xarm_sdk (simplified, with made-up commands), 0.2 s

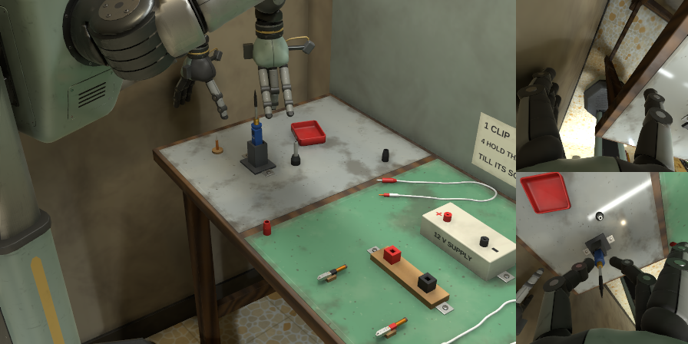R 490 -181 955, -4 -5 -100, -70 -71 6, 22, tips 0 -21 145, 23 100 132, 0 19 147, -23 100 131. L 567 108 823, 0 0 -100, 0 -100 0, 126, tips 0 76 145, 23 -74 147, 0 -74 147, -23 -74 147. Camera -519 -926 1571, 66 52 -54, 60 -80 -3
right.set_servo_cartesian([489.5, -181.2, 954.5, 176.4, -0.1, -44.4])
right.set_gripper_position(148)
right.move_thumb(0.0, -20.6, 145.2)
right.move_index(23.0, 99.8, 131.7)
right.move_middle(0.0, 19.1, 147.2)
right.move_ring(-23.0, 100.5, 131.2)
left.set_servo_cartesian([566.9, 108.3, 822.9, -179.9, 0.1, 0.0])
left.set_gripper_position(850)
left.move_thumb(0.0, 75.8, 144.9)
left.move_index(23.0, -74.1, 146.5)
left.move_middle(0.0, -74.1, 146.5)
left.move_ring(-23.0, -74.1, 146.5)

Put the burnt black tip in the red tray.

right.set_servo_cartesian([473.9, -159.6, 978.7, 176.2, 0.1, -44.4])
right.set_gripper_position(149)
right.move_thumb(0.0, -20.5, 145.2)
right.move_index(23.0, 103.2, 128.2)
right.move_middle(0.0, 19.2, 147.1)
right.move_ring(-23.0, 103.2, 128.8)
left.set_servo_cartesian([567.0, 108.1, 823.0, -180.0, 0.0, 0.0])
